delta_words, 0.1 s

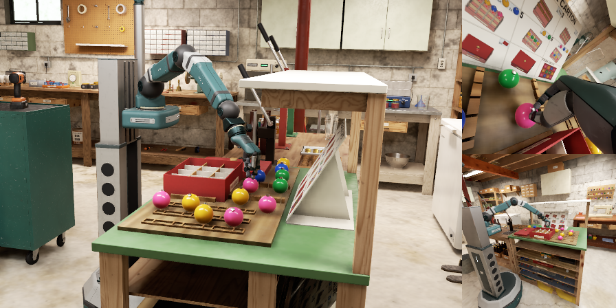R 77 389 1542, 2 100 -2, 57 -3 -82, 1, tips 15 35 124, 16 58 125, 6 44 66. Base. Camera 1308, 1 20 98, 100 -3 0

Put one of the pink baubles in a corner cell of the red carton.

R up 29 away 1 tipaway 0 close 1t500505499i501495498m500500500 B500500500
